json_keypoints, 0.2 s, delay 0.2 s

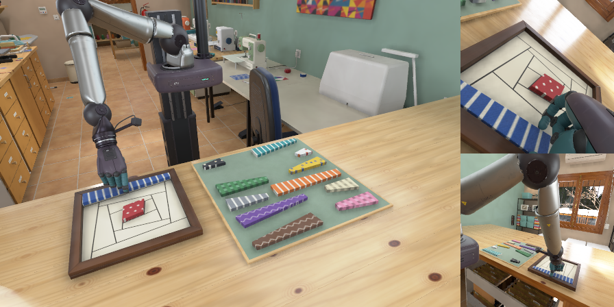R 477 -294 19, 0 2 -100, 100 6 0, 19, tips 17 23 107, 17 69 108, 6 45 63, -10 43 56, -22 42 51. Base. Camera 1229 -241 536, -80 32 -51, 38 92 -3
{"arm": {"points": [476.9, -295.6, 138.8, 458.0, -294.7, 18.7, 496.8, -292.4, 18.9], "thumb": [17.0, 22.9, 107.2], "index": [16.9, 68.7, 108.2], "middle": [6.1, 44.9, 62.7], "ring": [-10.0, 42.6, 55.9], "little": [-21.8, 41.6, 51.2]}, "base": [0.0, 0.0, 0.000]}

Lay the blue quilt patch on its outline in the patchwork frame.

{"arm": {"points": [479.9, -291.4, 151.7, 457.7, -290.7, 31.7, 503.1, -288.0, 31.9], "thumb": [17.1, 17.8, 108.0], "index": [16.9, 73.0, 108.2], "middle": [6.1, 44.9, 63.4], "ring": [-10.5, 42.1, 56.3], "little": [-21.2, 41.0, 50.9]}, "base": [0.0, -0.1, 0.000]}
